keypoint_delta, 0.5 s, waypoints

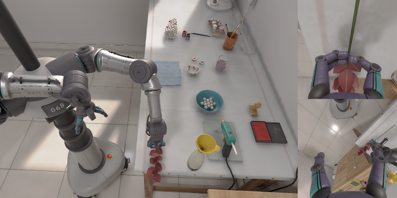R -179 546 319, 0 100 0, 74 0 67, 83, tips 0 -50 96, 8 49 97, -8 49 97. L 33 845 368, 0 100 0, 100 0 -4, 0, tips 0 7 84, 8 -4 85, -8 -4 85. Camera 869, 0 80 60, 100 0 0

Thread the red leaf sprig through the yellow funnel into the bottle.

R500500500 L500499500t500490493i500508495m500508495
